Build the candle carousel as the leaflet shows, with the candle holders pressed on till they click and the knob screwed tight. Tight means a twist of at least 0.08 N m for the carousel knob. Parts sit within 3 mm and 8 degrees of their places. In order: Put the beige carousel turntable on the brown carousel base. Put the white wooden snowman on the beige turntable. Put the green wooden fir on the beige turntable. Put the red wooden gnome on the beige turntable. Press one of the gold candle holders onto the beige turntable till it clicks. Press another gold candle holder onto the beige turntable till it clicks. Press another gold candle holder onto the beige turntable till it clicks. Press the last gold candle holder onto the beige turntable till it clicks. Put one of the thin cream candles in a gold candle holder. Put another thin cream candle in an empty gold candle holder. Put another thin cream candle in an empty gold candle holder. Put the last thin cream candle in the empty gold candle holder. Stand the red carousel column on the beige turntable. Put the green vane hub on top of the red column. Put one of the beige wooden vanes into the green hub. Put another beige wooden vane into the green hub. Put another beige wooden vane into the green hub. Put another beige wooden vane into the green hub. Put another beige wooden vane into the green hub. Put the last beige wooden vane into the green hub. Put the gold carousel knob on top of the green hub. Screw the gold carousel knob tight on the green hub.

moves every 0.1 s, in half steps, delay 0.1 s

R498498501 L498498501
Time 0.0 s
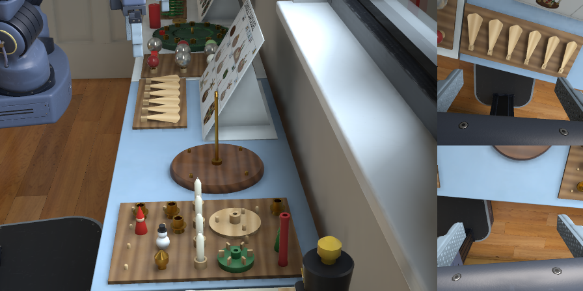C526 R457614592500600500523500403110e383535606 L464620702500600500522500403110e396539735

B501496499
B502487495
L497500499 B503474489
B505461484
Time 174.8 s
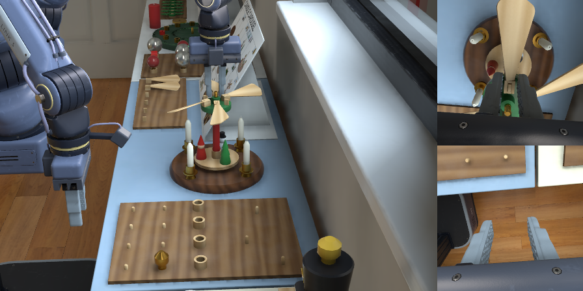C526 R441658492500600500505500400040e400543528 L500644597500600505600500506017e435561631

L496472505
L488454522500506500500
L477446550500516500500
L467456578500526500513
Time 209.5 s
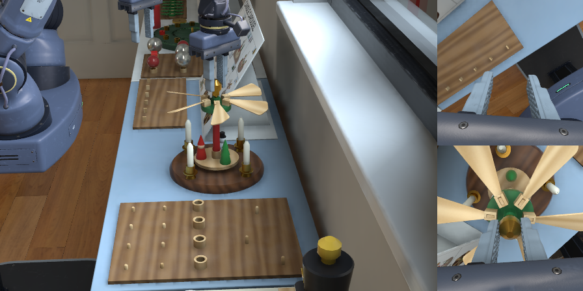C526 R501637589500600500415500447025e436545559 L455629652500600500440500420040e398534693

R499500498498620501500
R499500498500618500500
R499500498500618500500
R499500498498610501514
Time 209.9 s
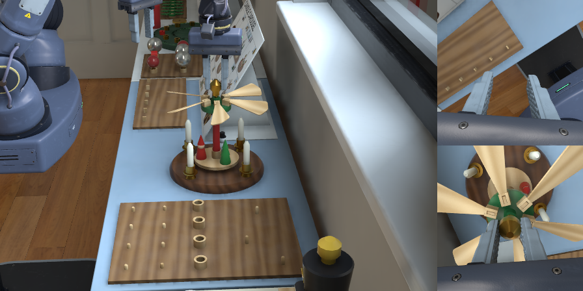C526 R501637589500600501404500529025e435544564 L455629652500600500440500420040e398534693

R499500498498574501510
hold
hold
hold
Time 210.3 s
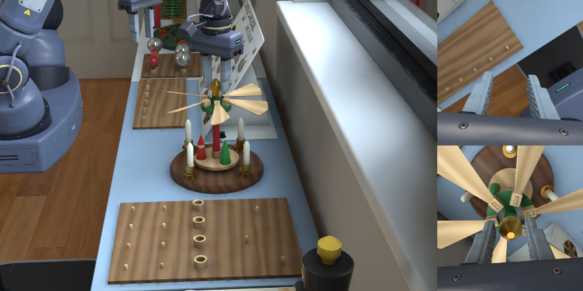C526 R501638589499600500419499558035e435543567 L455629652500600500440500420040e398534693

hold
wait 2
R497498499502454499500
R497498499502408499500
R497500499500382500500
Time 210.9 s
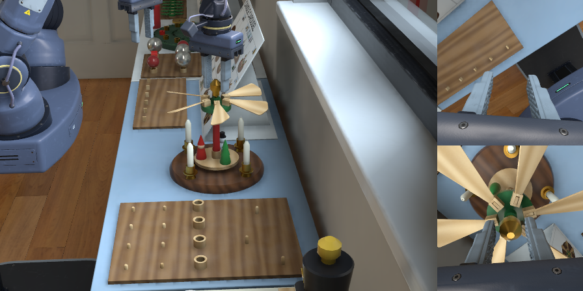C526 R501637589500600500408499540035e435544565 L455629652500600500440500420040e398534693

R496500500500382500500
R497498499500380500500e508510469
R496498498500382500500
R499498498500380500500
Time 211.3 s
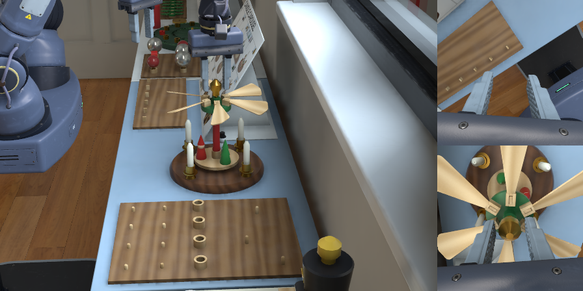C526 R501638589500600500409499458035e436545559 L455629652500600500440500420040e398534693

R497498499500380500500
R499498498500380500500
R499500498500380500500
R499500498500378500500
